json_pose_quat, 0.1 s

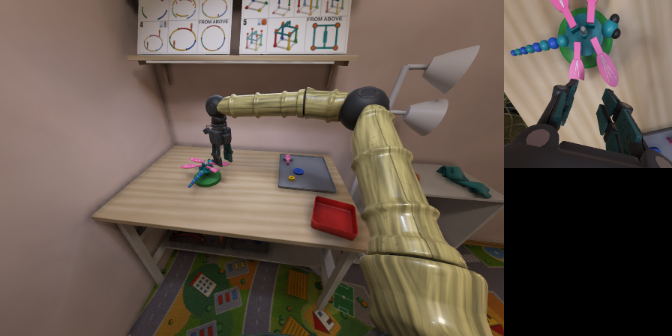R 808 -120 142, -1 0 -100, 46 -89 0, 44. Base. Head -19 33. Camera 134 -29 532, 79 -27 -55, -32 -95 0
{"arm": {"position": [0.808, -0.120, 0.142], "rotation": [0.000, -0.972, -0.236, 0.007], "gripper": 0.044}, "base": [0.000, 0.000, 0.000], "head": [-0.331, 0.580]}

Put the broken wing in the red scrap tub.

{"arm": {"position": [0.811, -0.088, 0.143], "rotation": [0.000, -0.945, -0.328, 0.007]}, "head": [-0.328, 0.580]}
